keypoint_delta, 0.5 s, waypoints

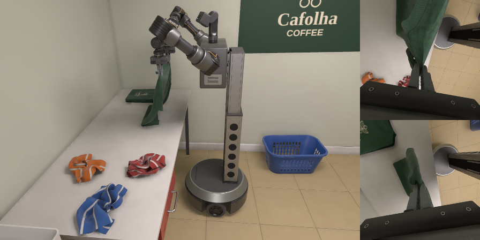R -112 491 1939, 0 100 0, 99 0 -14, 4. L -152 492 1631, 1 100 0, 99 -1 -14, 6. Base. Camera 1723, -2 46 89, 100 4 0

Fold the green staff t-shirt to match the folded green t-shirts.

R500501500504500500495500501 L500500499504501500495501501 B358500501
